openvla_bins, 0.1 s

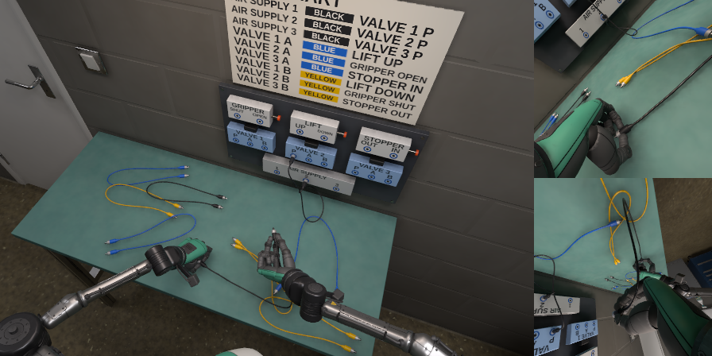R 23 162 968, -13 -81 58, -58 53 62, 4, tips 14 37 125, 24 55 126, 6 56 126, -10 43 57, -22 42 52. L -208 271 1180, 0 60 80, -59 65 -48, 1, tips 18 -35 105, 19 -58 106, 7 -44 70, -9 -40 62, -21 -39 56. Base. Camera 1104, -1 -59 -80

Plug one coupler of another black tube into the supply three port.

139 127 138 127 133 136 0 128 128 128 128 128 128 128 128 128 128 128 128 128 128 128 128 126 125 128 128 128 0 128 128 128 128 128 128 128 128 127 128 128 127 128 128 128 128 128 128
